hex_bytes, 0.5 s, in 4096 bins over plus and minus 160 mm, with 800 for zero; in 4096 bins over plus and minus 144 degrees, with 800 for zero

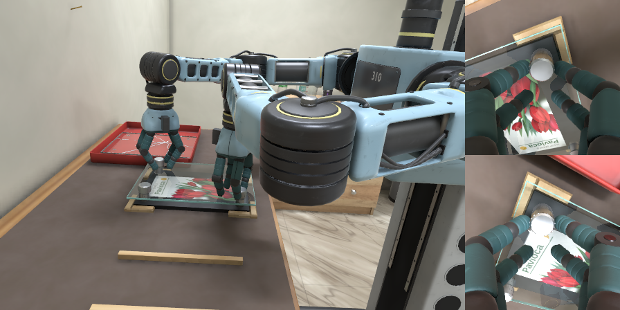R -155 301 728, 0 100 0, 90 0 44, 22, tips 19 -19 131, 19 19 131, -19 17 131, -19 -19 131. L 20 303 611, 0 100 0, -33 0 -94, 22, tips 18 18 131, 19 -20 131, -19 -18 131, -19 18 131. Base. Camera 1118, 2 35 94, 100 -7 0

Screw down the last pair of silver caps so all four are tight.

87972F8058047FFB5CF7780087A7CE80073C7AD8007547BE8008AA7B28777298038017FDB5BF748027557C28008E87A98008DF7AF8007217B0800800800
